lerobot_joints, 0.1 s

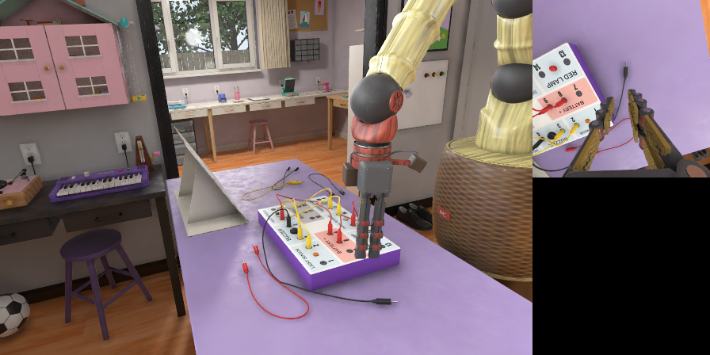R joints -30 23 32 82 -2 42 39, 570 302 137, 2 -1 -100, 14 99 -1, 26. Torso joints 262. Base. Camera 799 846 490, -8 -94 -34, -99 10 -6
{"j1.pos": -29.7, "j2.pos": 23.5, "j3.pos": 31.8, "j4.pos": 81.7, "j5.pos": -1.8, "j6.pos": 42.0, "j7.pos": 38.9, "grip.pos": 20, "t1.pos": 262.1, "forward.pos": 0.0, "left.pos": 0.0, "turn_left.pos": 0.0}

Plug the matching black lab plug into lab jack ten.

{"j1.pos": -30.4, "j2.pos": 26.2, "j3.pos": 32.7, "j4.pos": 80.5, "j5.pos": -0.1, "j6.pos": 39.7, "j7.pos": 41.9, "grip.pos": 19, "t1.pos": 262.0, "forward.pos": 0.0, "left.pos": 0.0, "turn_left.pos": 0.0}
